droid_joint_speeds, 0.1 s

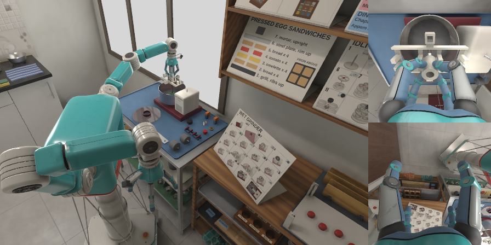R joints 9 147 9 108 -31 86 109, 315 -367 395, 0 0 -100, 0 100 0, 126, tips 0 -73 123, 72 0 123, 0 72 123, -72 0 123. L joints 69 93 -58 54 -83 103 -28, 399 689 256, -2 -4 -100, 99 -13 -1, 23, tips 0 16 122, 16 0 122, 0 -20 123, -22 0 123. Torso joints 420. Base. Camera 384 -833 1035, 5 78 -63, 100 -7 0

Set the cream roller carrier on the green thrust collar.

[-0.01, 0.00, 0.00, -0.01, 0.00, 0.00, -0.01, 0.00, 0.000, 0.000, 0.000, 0.000, 0.000, 0.000, 0.000, 0.000, 0.000, 0.000, 0.000, 0.000, -0.17, 0.01, -0.01, 0.09, 0.08, -0.17, 0.04, 0.93, 0.000, 0.010, 0.001, 0.000, 0.000, 0.000, 0.000, 0.000, 0.000, 0.000, 0.000, 0.000, 0.000, 0.000, 0.000, 0.00]
